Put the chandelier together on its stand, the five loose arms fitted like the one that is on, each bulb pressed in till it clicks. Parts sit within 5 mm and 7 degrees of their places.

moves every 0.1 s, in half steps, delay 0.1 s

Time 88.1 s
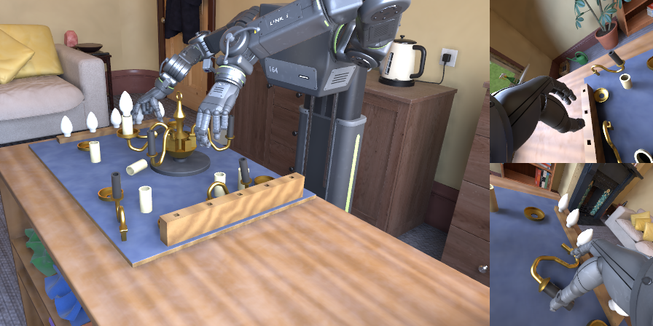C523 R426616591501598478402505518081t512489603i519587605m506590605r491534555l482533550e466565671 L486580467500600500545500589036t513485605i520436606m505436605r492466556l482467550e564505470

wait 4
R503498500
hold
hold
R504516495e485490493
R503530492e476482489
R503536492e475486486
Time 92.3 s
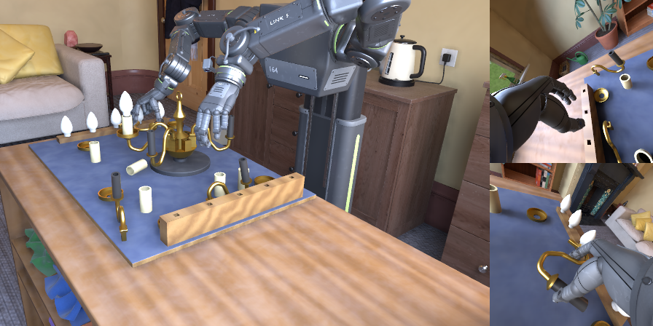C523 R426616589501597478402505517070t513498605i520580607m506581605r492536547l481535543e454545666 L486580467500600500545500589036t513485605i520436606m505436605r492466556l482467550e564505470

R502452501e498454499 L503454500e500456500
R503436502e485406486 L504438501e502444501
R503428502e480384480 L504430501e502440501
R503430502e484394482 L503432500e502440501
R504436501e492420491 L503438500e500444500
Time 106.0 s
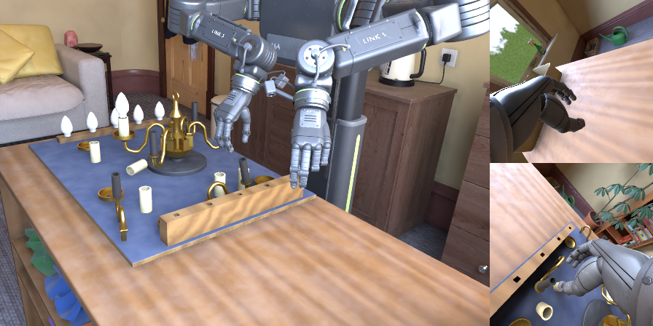C523 R500588482514598512426519435035t513515604i520563605m505563605r492534556l482533551e464527552 L526580423500600500512500599036t513485605i520436606m505436605r492466556l482467550e600512462

R514534511
hold
hold
hold
hold
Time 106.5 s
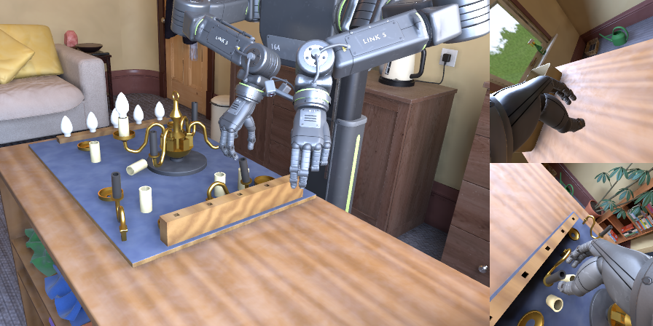C523 R502593483518597514423523441035t513515604i520563605m505563605r492534556l482533551e466527550 L526580423500600500512500599036t513485605i520436606m505436605r492466556l482467550e600512462

hold
hold
L499498504
L498498506
hold
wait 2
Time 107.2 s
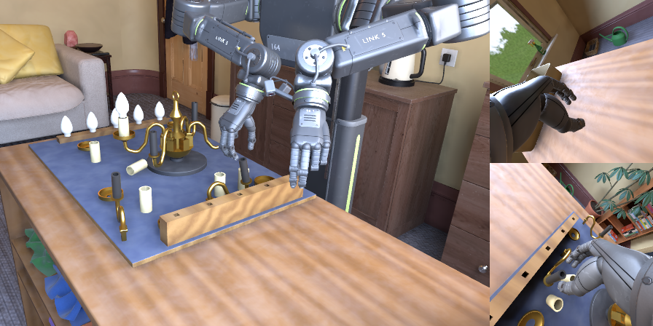C523 R502593483518597514423523441035t513515604i520563605m505563605r492534556l482533551e466527550 L526580423500600500512500599036t513485605i520436606m505436605r492466556l482467550e600512462

hold
R503516505
R507534508e508534499
R510550510e509550502
R511556511e512554501
R511552511e509550505
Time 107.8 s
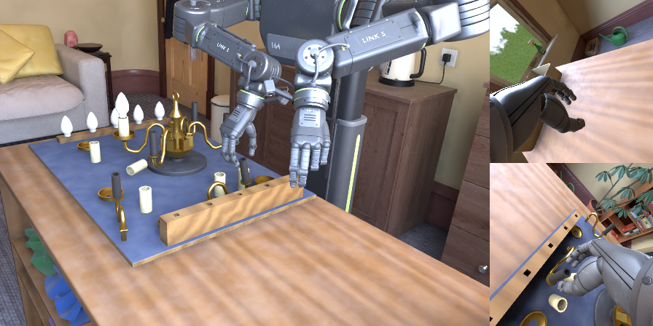C523 R503599484518597514423523441035t513515604i520563605m505563605r492534556l482533551e467531550 L526580423500600500512500599036t513485605i520436606m505436605r492466556l482467550e600512462

R510540510t500502500i500497500m500497500e508540503
R507528508t500505500i500495500m500495500
R505520507i500495500
Rt500504500i500495500m500495500
Rt500504500i500495500m500495500
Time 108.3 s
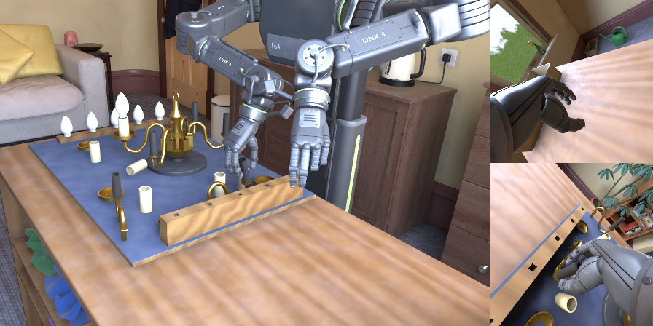C523 R505606485518597514423523441027t513519604i520558605m505559605r492534556l482533551e468538551 L526580423500600500512500599036t513485605i520436606m505436605r492466556l482467550e600512462

Ri500495500m500495500
Rt500504500i500495500m500495500
Rt500504500i500495500m500495500
Rt499504500i500495500m500495500
Rt499499500i500494500m500495500
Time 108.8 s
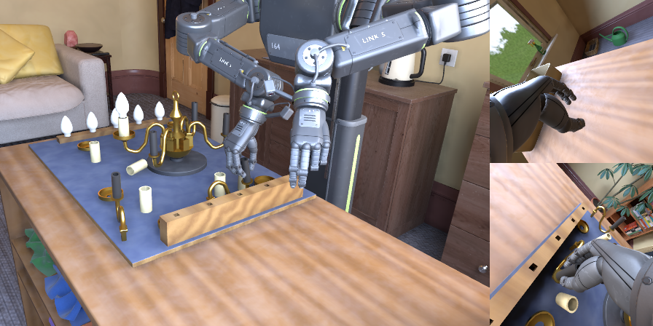C523 R505606485518597514423523441015t513524605i520551606m505552605r492534556l482533551e468539551 L526580423500600500512500599036t513485605i520436606m505436605r492466556l482467550e600512462

Rt500504499i499498499m500498499l500500499
Rt501512496i499496498m500496497r500500498l500500498
R499494502t502520493i498495497m500494496
R500480503i498493497m499493496r500500497l501500498
R499462504t502517495i498492497m499492497l501500498e495470496
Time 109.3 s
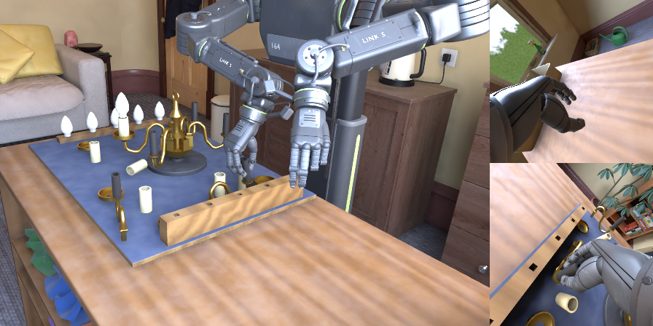C523 R505606485518597514423523441012t513526604i520550605m506551605r492534554l482533549e468539551 L526580423500600500512500599036t513485605i520436606m505436605r492466556l482467550e600512462

R500444503t502516495i499491497m499491496r500500498e494452495
R500436503t502513496i499492497m500492496r500500498l500500498e492438494
R500450503t501509498i499493498m500493497r500500498l500500498
Rt501511497i498493498m500492497r500500498
R500486503t501514495i498492497m500491496r500500498l500501498
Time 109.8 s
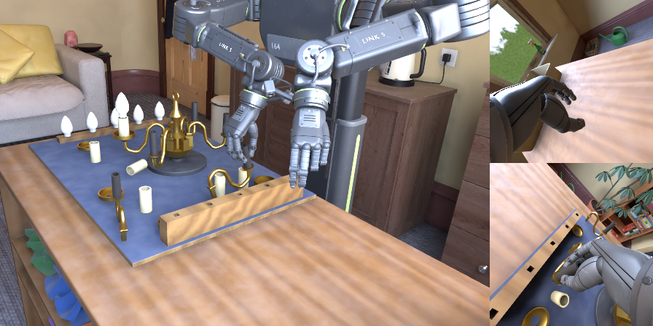C523 R505597485518597514423523441012t513526604i520550605m505551605r492533551l482533546e467531550 L526580423500600500512500599036t513485605i520436606m505436605r492466556l482467550e600512462

Rt501516495i498491497r499501498
hold
Rl500501499
R499494504500498500500r500501499
R490476513497494500500
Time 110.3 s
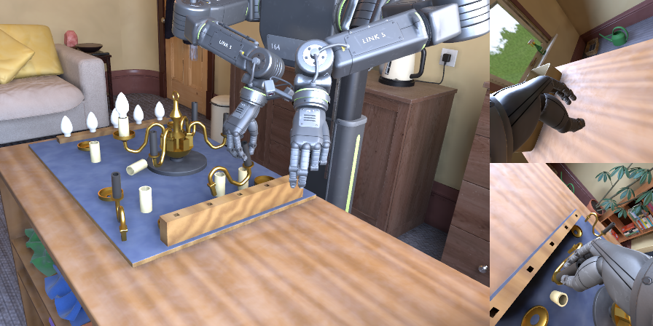C523 R505596485518597514423523441011t513527604i520550605m505551605r491534548l482534544e467529550 L526580423500600500512500599036t513485605i520436606m505436605r492466556l482467550e600512462

R481452524496486499500
R468420538493478499500e442436541
R456396549491472498500e437396555
R450380557491466498500e437360570
R447374560491464498500e445356584
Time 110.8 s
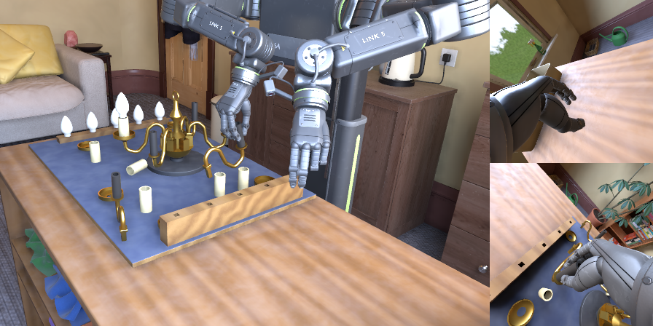C523 R500583490517598512431521431011t513527604i520550605m505551605r492535548l482535543e459521555 L526580423500600500512500599036t513485605i520436606m505436605r492466556l482467550e600511462

R448368563491464498500e443382598
R447368565491464498500e445410609
R441372568490460500500e441440621
R435382573490458500500e443458631
R427400583488454499500e445480642
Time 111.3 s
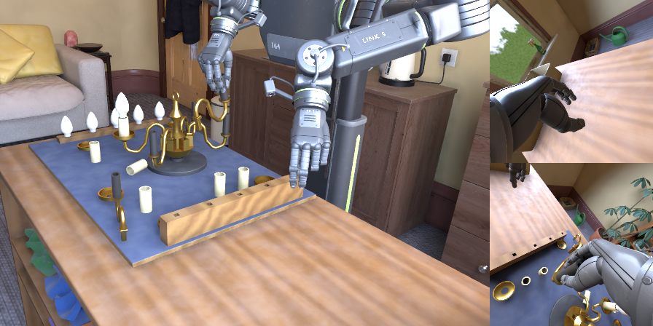C523 R490561501516598510448517416011t513527604i520550605m505551605r492535548l482535543e447499574 L526580423500600500512500599036t513485605i520436606m505436605r492466556l482467550e600512462

R422420589488452499500e447504649
R417444593487450500500e450532651
R415464596489448501500
R411482598489448501500
R409492599490448503500
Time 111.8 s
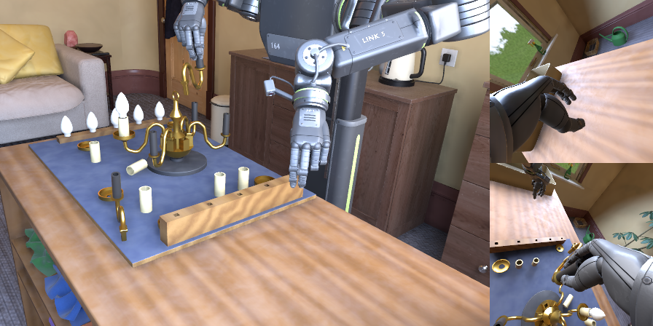C523 R473546519513599507482509402011t513527604i520550605m505551605r492535548l482535543e437500603 L526580423500600500512500599036t513485605i520436606m505436605r492466556l482467550e600512462

R409498599489448501500
R411498601488448503500 L500498503
R411498601488448503500
R409500599489448501500
R411502598490448503500e523528584
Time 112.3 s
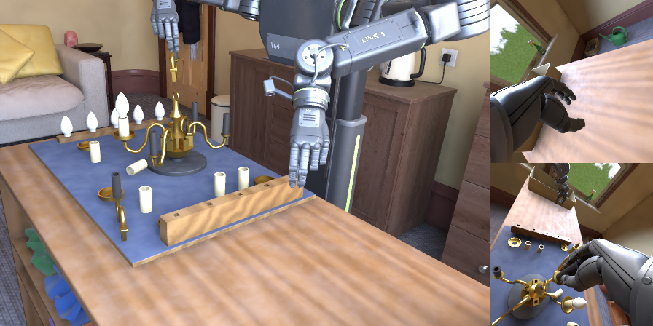C523 R457545536510599503513502401011t513527604i520550605m505551605r492535548l482535543e435511630 L526580423500600500512500599036t513485605i520436606m505436605r492466556l482467550e600512462

R412506596489448501500e523520569
R416518594489448501500e521518557
R424536588489448501500
R435570573490452503500
R451602556490454503500
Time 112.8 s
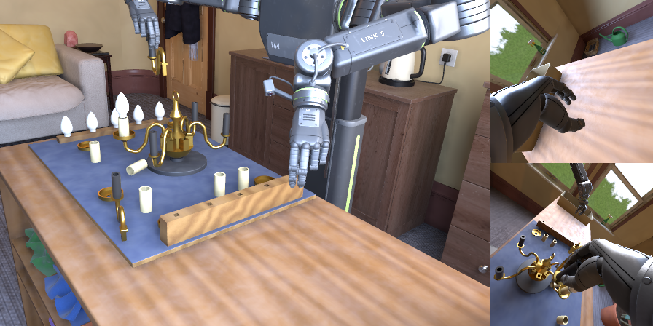C523 R438549555508600499550495413011t513527604i520550605m505551605r492535548l482535543e440516645 L526580423500600500512500599036t513485605i520436606m505436605r492466556l482467550e600512462

R469628537492462504500
R485640519495468503500
R495644509496476505500
R501638506498480503500
R502616504498486503500
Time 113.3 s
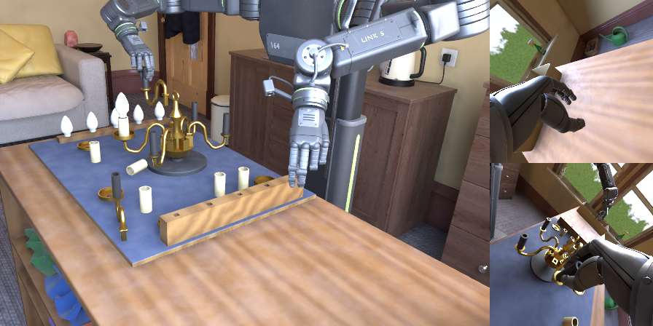C523 R433574561507600496569492428011t513527604i520550605m505551605r492535548l482535543e440523646 L526580423501600500512500599036t513485605i520436606m505436605r492466556l482467550e600512462

R502590504
R503554502499496502500 L502498501
hold
hold
hold
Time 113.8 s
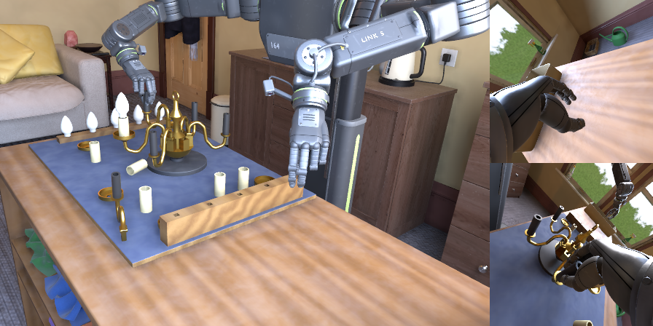C523 R433589561506600495573492432011t513527604i520550605m505551605r492535548l482535543e439528643 L526580423501600500512500599036t513485605i520436606m505436605r492466556l482467550e600512462

hold
Rm500490495r500501499l500501499
hold
R503498500
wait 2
R503502500
R503506500503502500500
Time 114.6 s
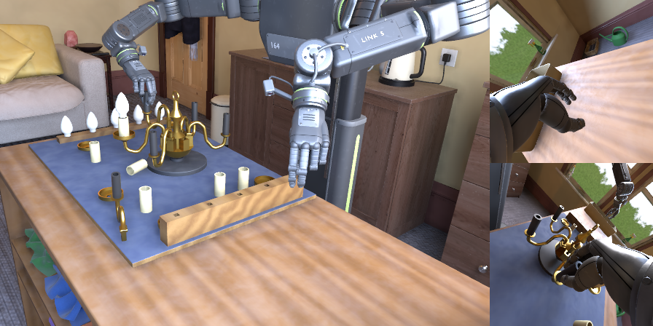C523 R433589561506600495572492432011t513526604i520550605m506551605r492536547l482536543e439529643 L526580423501600500512500599036t513485605i520436606m505436605r492466556l482467550e600512462

R503512500
R502514501
R502514501
R502510501
R502506501
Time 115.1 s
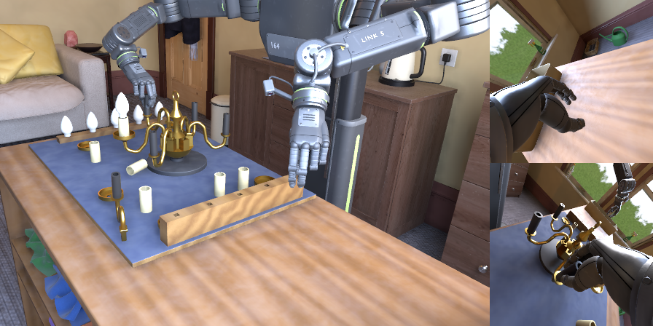C523 R433591561507600497572493431011t513526604i520550605m506551605r492536547l482536543e439529642 L526580423501600500512500599036t513485605i520436606m505436605r492466556l482467550e600512462

hold
hold
hold
R504508501502500501500
R506516499503500502500
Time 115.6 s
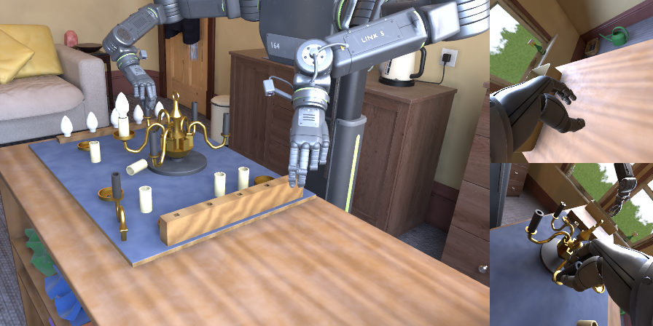C523 R433592561506600497572493431011t513526604i520550605m506551605r492536547l482536543e439530642 L526580423501600500512500599036t513485605i520436606m505436605r492466556l482467550e600512462

R506524499
R503526500t500512497i499494498m499492497
R502522501500500500500t500504499i500498499m500497499
R500516503497500498500t500500499i500501500m500501500e498504493
R500508503t500499500i500501500m500501500e498498496
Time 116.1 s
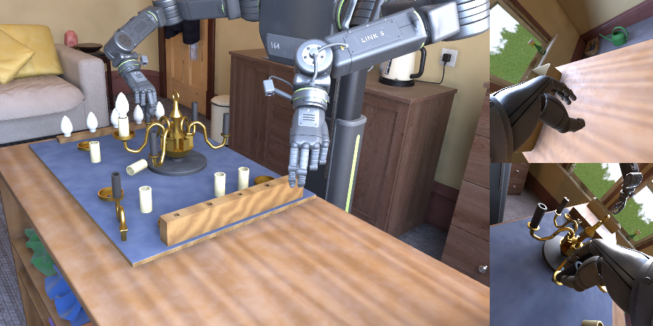C523 R433597560506600498572495431012t513526604i520550605m505551606r492536547l482536543e438531641 L526580423501600500512500599036t513485605i520436606m505436605r492466556l482467550e600512462

Rt500498500i499502500m500502500
Rt500498500i500503500m500502500
R502500501t500495500i500507500m500506500r500499501l500499501
Rt500493500i500509500m500508500r500498503l501498502
Rt500496500r500499505l501498505
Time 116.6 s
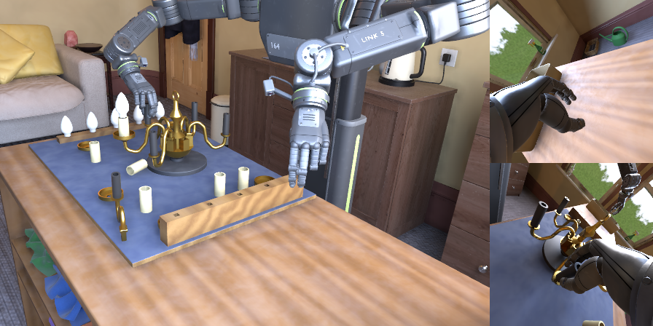C523 R433598561507600497572493431023t513521604i520556606m505556606r492535547l482535543e438531640 L526580423500600500512500599036t513485605i520436606m505436605r492466556l482467550e600512462

Ri500503500l500499503
Rr500500502
R502494501r500500502l500500501 L498500503500500503500
R500476503 L477502513501496506500
R498454503t500498500i500503500m500502499r500500502l500500501 L452504526501490511500
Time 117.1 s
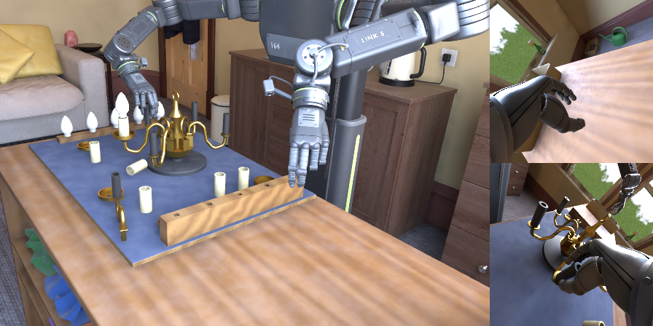C523 R433598561507600497572493431030t513518604i520561606m505561606r492534552l482533547e438531640 L526580424500600500512500599036t513485605i520436606m505436605r492466556l482467550e600512462

R492426504500504500500t500492500i500508500m500508499r500500502l500500501 L422508541502484517500
R482412506500512500500t500487500i500513500m500513500l500500501 L398512552504480521500
R468426508503524500500t500483500i500516500m500516500r500500502l500500501 L383514558504476524500e395500491
R455450508503536500500t500485500i500514500m500514500l500500501 L375516562505474527500
R447472509504544501500t500491500m500508500l501499502 L372516562505474529500
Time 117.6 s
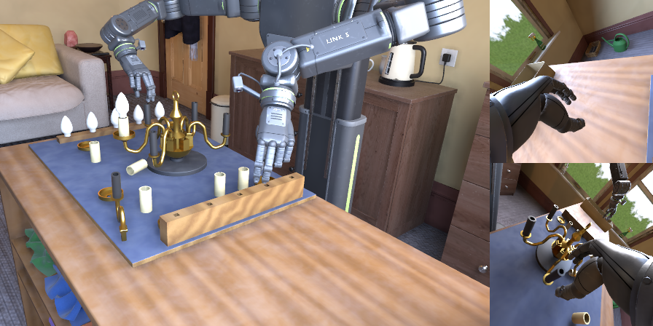C523 R430584561506600497566494425061t513503605i520576606m505576605r492534555l482533549e439527644 L508582432488599501500499600036t513485605i520436606m505436605r492466556l482467550e587512460

R444486510503548502500 L372518562505474529500
R444492510503550502500 L372518562508476529500e385526514
R444494510503552502500 L373518565508476529500e383524523
R443494508503552502500e504490511 L373518565509476527500
R443494508503552502500 L374518564511476529500
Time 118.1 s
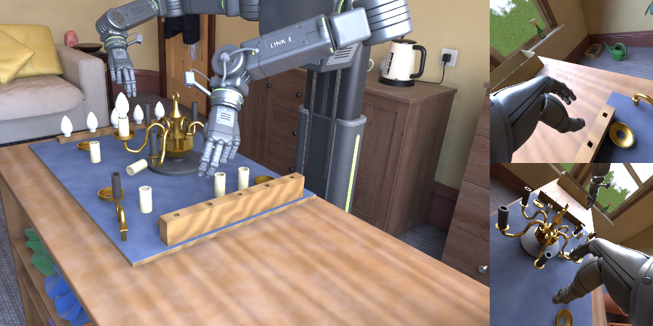C523 R418582563505600498538496408073t512497605i520582606m505582605r492534556l482532550e441525647 L481586444469595501483493598036t513485605i520436606m505436605r492466556l482467550e564515462

R443494508503550502500 L372516562511476529500
R445494508503550502500 L373518561511476529500
R445494508500550503500 L378522559511478529500
R445494508500550503500 L386526555510480526500e402548563
R445494508502550504500 L408532540508484519500e416544561
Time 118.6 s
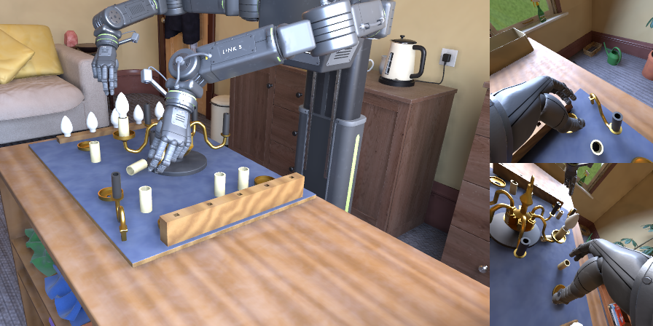C523 R406581565503600498504498400073t512497605i520582606m505582605r492534556l482532550e442524649 L455590456452588502470481593036t513485605i520436606m505436605r492466556l482467550e543523470

R445494508502550504500 L435534525e435534553
R447494506502550504500 L465526513e463528534
R449494506502546504500 L485514503e482516519
R459494504500538503500 L497506500
R469494504502530501500 L500500500499500502500
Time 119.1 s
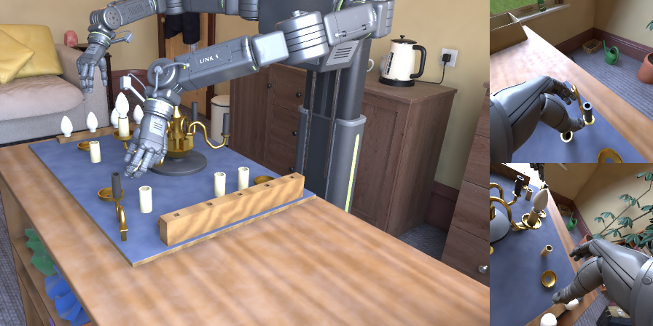C523 R395580566501600499471499404073t512497605i520582606m505582605r492534556l482532550e442523649 L444595460447585501466477591036t513485605i520436606m505436605r492466556l482467550e531529479

R482496504
hold
hold
L506498499
hold
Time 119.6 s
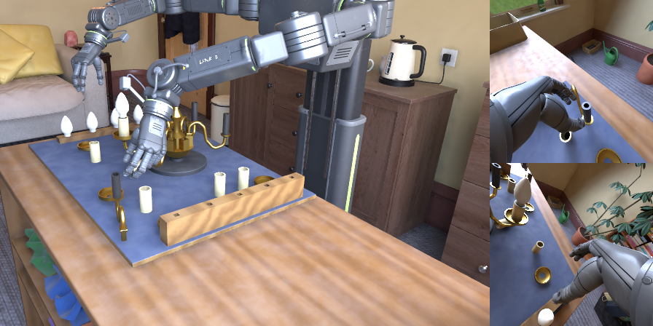C523 R391580567501600500461500408073t512497605i520582606m505582605r492534556l482532550e441523649 L443595460446584501466477591036t513485605i520436606m505436605r492466556l482467550e531530479

hold
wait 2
L504498498
hold
R506498499
hold
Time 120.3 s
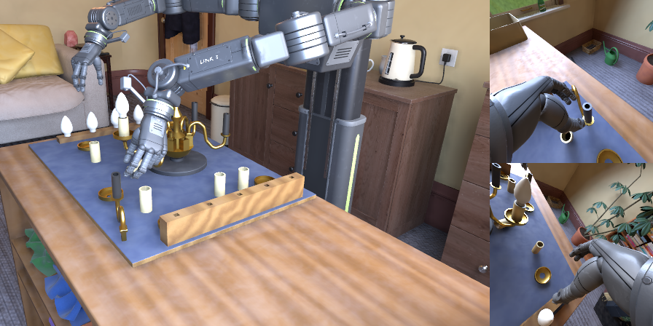C523 R391580567500600500461500408073t512497605i520582606m505582605r492534556l482532550e441523649 L444595460446584501466477591036t513485605i520436606m505436605r492466556l482467550e531530479

hold
R503498500
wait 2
L494514501
L484528500
L476542501
L473548502
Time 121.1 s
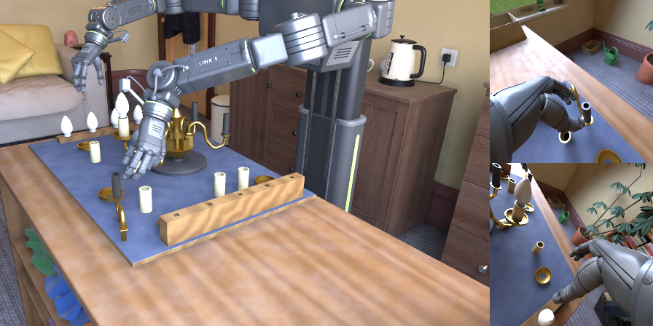C523 R392580566500600500461500408073t512497605i520582606m505582605r492534556l482532550e441523649 L443596460446584501466477591036t513485605i520436606m505436605r492466556l482467550e530531480

L476542501
L482534501t500495500i500504500m500503500
L489524501t500493500i500506500m500505500
L493516499i500506500m500505500
Lt500495500i500507500m500505500
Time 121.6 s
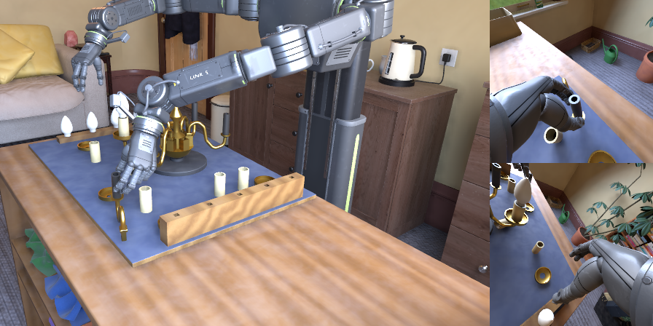C523 R392580566500600500461500408073t512497605i520582606m505582605r492534556l482532550e441523649 L437605460446584501466477591030t513482605i520440606m505439605r492466556l482467550e524538488

Lt500495500i500506500m500505500
Li500507500m500505500
Lt500496500i500507500m500505500
Lt500495500i500507500m500505500
Lt500498499i500503499m500501500
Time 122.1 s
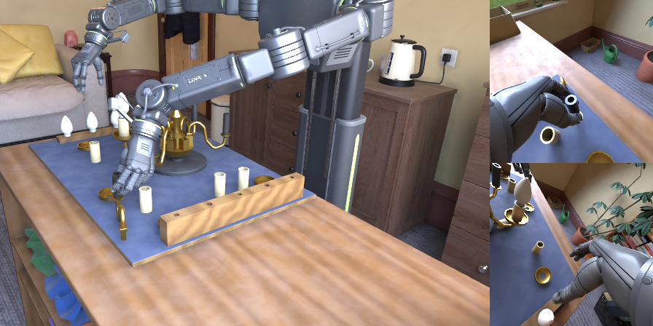C523 R392580566500600500461500408073t512497605i520582606m505582605r492534556l482532550e441523649 L437606460446584501466477591015t513475605i520449606m505446605r492466556l482467550e523539489

L504498501502500501500t500491497i499504498m500503498r500500499l500500499
Lt501484495i499506497m500506497r500500497l501500498
Lt502481493i498509496m500508496
L504494501l501500498
L504480501m499509496r500500498l501500498
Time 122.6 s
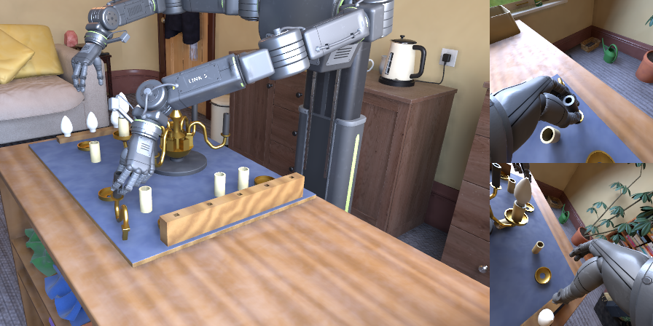C523 R392580566500600500461500408073t512497605i520582606m505582605r492534556l482532550e441523649 L437606460446584502466476591011t513473604i520452605m505447605r492466553l482467549e524539489

L503462500r500500498
L503444500t501484494r500500498l500500498
L504436501e502460484
L504448501i499509497m500510496r500500498l500500498
hold
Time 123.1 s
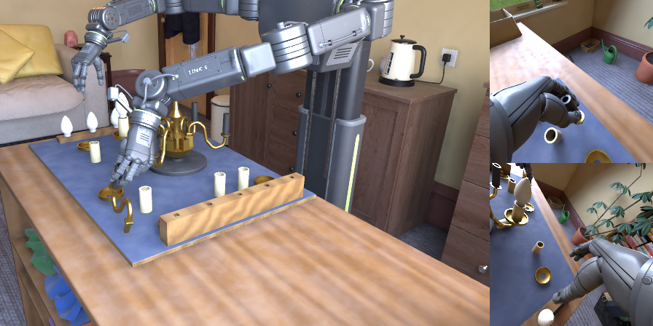C523 R392580566500600500461500408073t512497605i520582606m505582605r492534556l482532550e441523649 L437599460446584501466476591009t514471604i520452605m504447605r492467551l482467546e525535486

hold
Lt500485495r500499498l500499499
hold
Li498506498m501511495l500499499
L506496502
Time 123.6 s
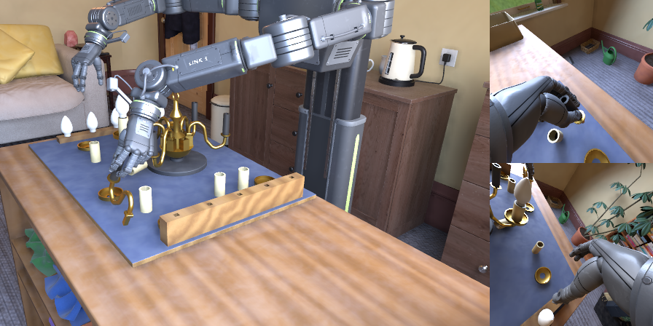C523 R392580566500600500461500408073t512497605i520582606m505582605r492534556l482532550e441523649 L437596460446584502466476591008t514471604i520454605m504447605r492466548l482466544e525532485

L508492506497508500500
L514488511496518499500r500499499l500499499
L519482518493530499500m499513494
L526480523490540500500t501491497i499506498m499503500
L529478528488546499500r499499500
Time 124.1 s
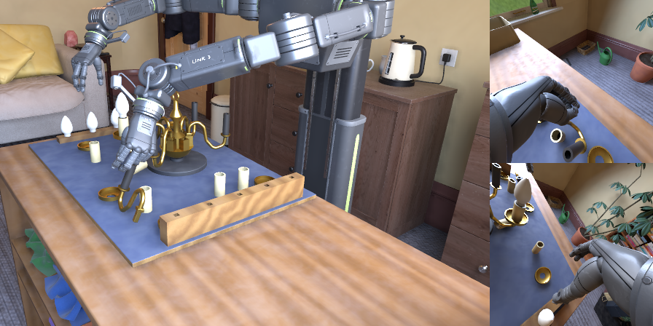C523 R392580566500600500461500408073t512497605i520582606m505582605r492534556l482532550e441523649 L437595461446584503471478593000t513463601i519456604m505455601r492465547l482465543e528530482

L527478524488542499500t500504503i501502501m501498504r500501509l501502507
L519486518t500503503m501500503
Lt500501502m501501502
Lt500499500m500501500r500500502
Lt501491497i498505498m499504498r500500499l500500499
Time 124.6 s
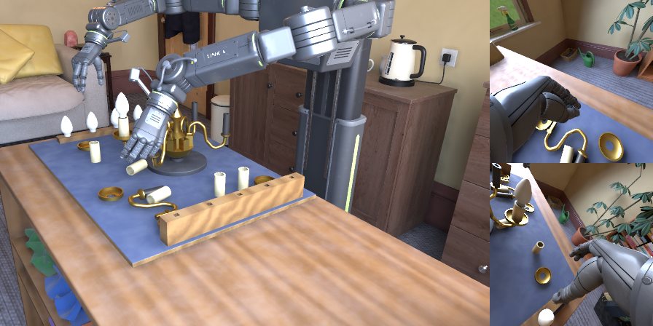C523 R392580566500600500461500408073t512497605i520582606m505582605r492534556l482532550e441523649 L442591465449585511495485599000t512466605i520457605m506455605r492466555l483467549e535527476

Lt502484494i497508497m499507496r500500497l500500498
L503500500500502500500t502484493r500500498
L504504501497510498500t501496497i500500499m500499499
L504512501492520494500t501512501i502485502m500488501r500500502l500500501
L504518501488530493500t500520501i502481500m500483501
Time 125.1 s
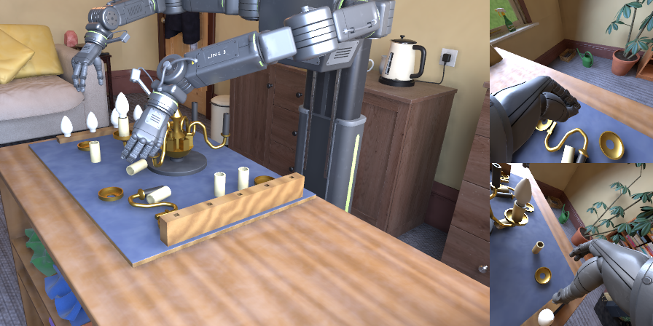C523 R392580566500600500461500408073t512497605i520582606m505582605r492534556l482532550e441523649 L442592466450586512498486599000t512462603i520457605m505456604r492466553l482467548e535527475

L506524499486538492500t500519502i500484500m500485501
L506528499486542489500l500500502
L507530501484546488500
L506530502484546488500l500500501e503506500
L506530502486548489500e500504500
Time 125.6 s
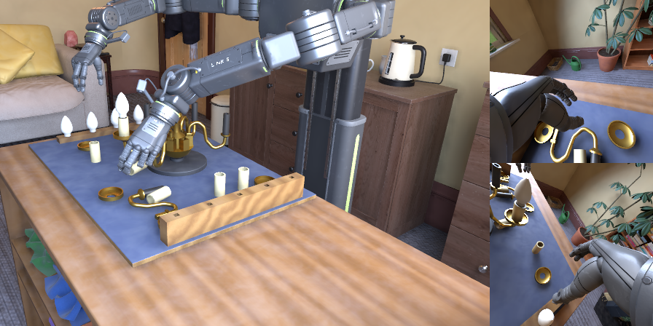C523 R392580566500600500461500408073t512497605i520582606m505582605r492534556l482532550e441523649 L442597466460590515524494597031t513482605i520439606m505439605r492466555l482467550e536528475

L504530501486548489500e502504501
L506528499487548490500e500508500
L504530501489548491500e498506503
L506532502490548490500e496510505
L503536502490548490500e493512509
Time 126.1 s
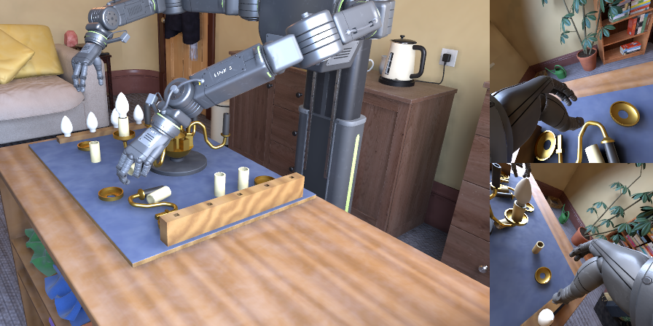C523 R392580566500600500461500408073t512497605i520582606m505582605r492534556l482532550e441523649 L443604466473594518554500584031t512483605i520439606m505439605r492466555l482467550e537529474

L503542505492544491500e487518513
L499546507495534493500e484528518
L498544506495524496500e486536517
L499530504e493532512
hold
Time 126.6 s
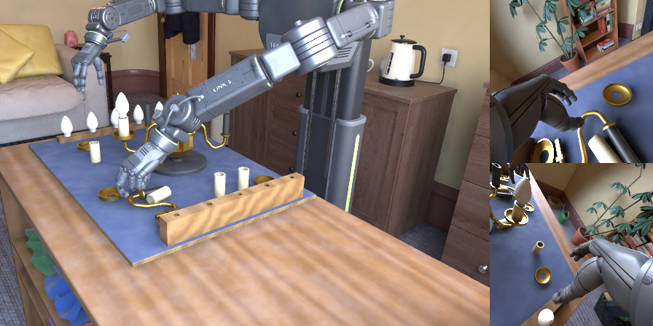C523 R392580566500600500461500408073t512497605i520582606m505582605r492534556l482532550e441523649 L443613467483597519574499568031t512483605i520439606m505439605r492466555l482467550e535533477

L503504502
hold
hold
L499516504
L497532508t500496500i500504500m500503500e494538518
L495542509t500493500i500506500m500505500e490548523
